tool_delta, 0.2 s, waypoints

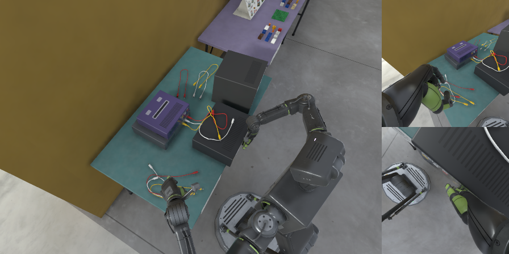R 407 1287 615, 66 64 -39, -55 77 33, 31, tips 55 104 75, 26 141 100, 3 158 96, -17 142 101, -40 122 85. L -51 971 283, 30 91 30, 70 1 -71, 11, tips 18 -28 106, 17 -66 108, 7 -43 74, -10 -40 66, -21 -40 59. Base. Camera 1391, 0 86 51, 100 0 0

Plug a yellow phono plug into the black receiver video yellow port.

R500505494498500499505t501500500i500502497m501510483r500504495l500500500 L500499500500500500501t500500500i500500500m500500500l500500500 B500500500
